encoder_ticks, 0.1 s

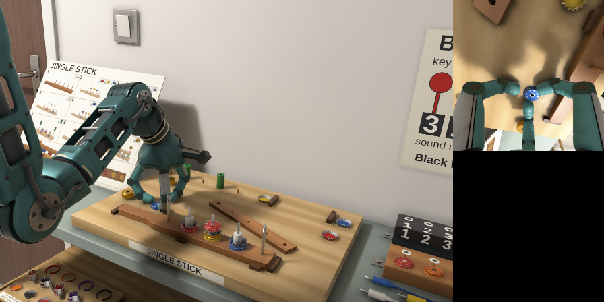R joints -7 5 115 -13 -82 -163, 451 20 27, -2 0 -100, -97 23 1, 30, tips 0 -23 137, 20 12 136, -20 12 136. Torso joints 682. Base. Camera -133 -460 414, 82 46 -33, 50 -86 5
1970,2102,3355,1902,1110,195,30,0,-23,137,20,12,136,-20,12,136,682,0,0,2048

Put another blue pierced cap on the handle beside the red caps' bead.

1968,2094,3358,1900,1124,200,31,0,-23,136,21,11,136,-21,11,136,682,0,0,2048
